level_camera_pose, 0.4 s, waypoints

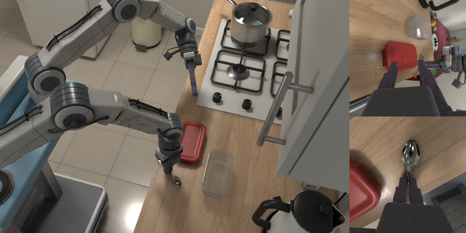R 21 1037 579, 0 100 0, -81 0 -59, 5. L 111 929 838, 16 50 -85, -13 -85 -52, 36. Camera 1056, 3 79 61, 100 -4 0
R505759395500600500419500441005 L528732460516550415487415448036

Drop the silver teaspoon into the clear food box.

R508743394500600501418501443000
